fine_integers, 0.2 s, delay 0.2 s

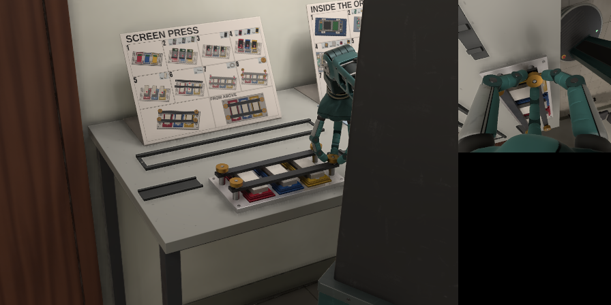R 406 362 923, -17 -6 -98, -93 -31 18, 28, tips 0 -23 153, 19 11 152, -18 11 152. Base. Camera -786 -151 1596, 73 50 -46, 56 -83 1
40619,36160,92293,24273,-17417,-1569,2762,0,-2268,15273,1933,1116,15234,-1847,1066,15211,0,0,0

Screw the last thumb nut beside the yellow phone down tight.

40603,36181,92331,15694,-26010,-2360,834,0,-651,14464,71,51,14134,-60,45,14130,-2,0,1
